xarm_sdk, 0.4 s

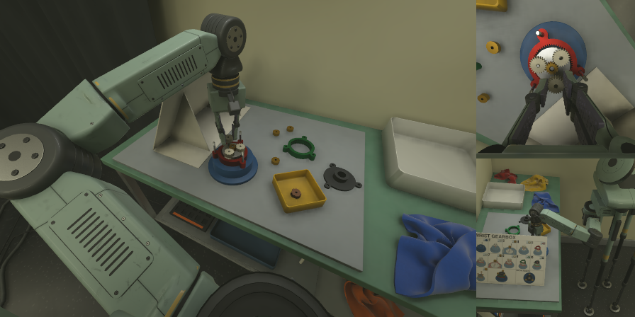R 636 186 123, 0 0 -100, -56 83 0, 23. Base. Head 18 45. Camera 233 25 459, 67 22 -71, 31 -95 0
arm.set_servo_cartesian([636.3, 186.0, 123.4, -179.8, 0.0, -145.6])
arm.set_gripper_position(165)
base.move(0.0, 0.0, 0.0)
head.move(18.0, 45.0)

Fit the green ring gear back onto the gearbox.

arm.set_servo_cartesian([635.6, 185.9, 121.0, -179.8, 0.1, -145.4])
arm.set_gripper_position(104)
base.move(0.0, 0.2, 0.0)
